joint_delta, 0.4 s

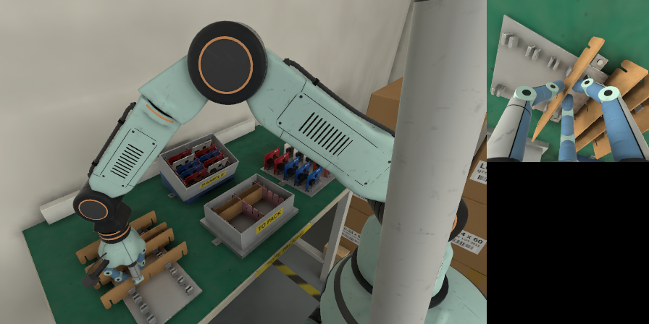R joints -41 41 92 -10 40 49, 393 357 52, 1 -1 -100, 100 -2 1, 14, tips 0 -14 147, 13 8 147, -14 7 147. Torso joints 256. Base. Camera -73 442 627, 59 -59 -54, -71 -70 -1

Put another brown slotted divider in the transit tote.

R500502500499497501486t500503499i494497499m509495499 B500500500
